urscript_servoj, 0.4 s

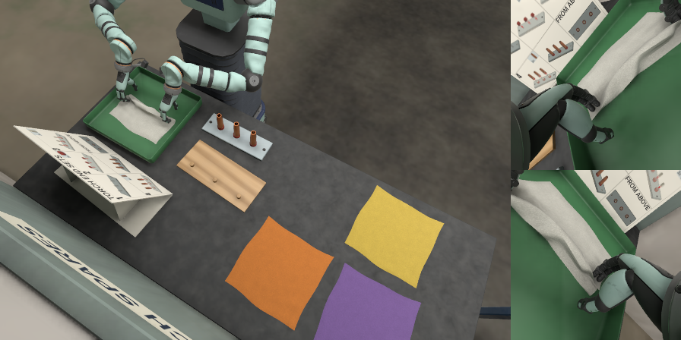R joints 50 42 -51 107 66 -102 97, 493 -137 23, -14 0 -99, 99 -3 -13, 45, tips 13 10 105, 18 67 105, 3 68 105. L joints 45 24 -40 102 60 -115 91, 493 70 28, -14 0 -99, -99 3 14, 45, tips 13 -11 104, 18 -68 105, 3 -68 105. Torso joints 278. Base. Camera 973 697 1028, -38 -19 -91, -48 88 2
servoj([0.8693, 0.7373, -0.8973, 1.8606, 1.1577, -1.7842, 1.6854]) # right
rq_move(114) # right
set_thumb([0.013, 0.010, 0.105]) # right
set_index([0.018, 0.067, 0.105]) # right
set_middle([0.003, 0.068, 0.105]) # right
servoj([0.7818, 0.4145, -0.7065, 1.7743, 1.0519, -2.0008, 1.5829]) # left
rq_move(113) # left
set_thumb([0.013, -0.011, 0.104]) # left
set_index([0.018, -0.068, 0.105]) # left
set_middle([0.003, -0.068, 0.105]) # left
set_torso([0.278])
set_base([0.000, 0.000, 0.0000])

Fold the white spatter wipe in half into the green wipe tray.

servoj([0.8979, 0.7613, -0.8782, 1.9083, 1.2325, -1.8509, 1.7281]) # right
set_index([0.018, 0.068, 0.105]) # right
set_middle([0.003, 0.069, 0.105]) # right
servoj([0.8033, 0.4145, -0.6740, 1.8197, 1.1294, -2.1048, 1.6357]) # left
set_middle([0.003, -0.069, 0.105]) # left
set_base([0.000, 0.000, -0.0001])
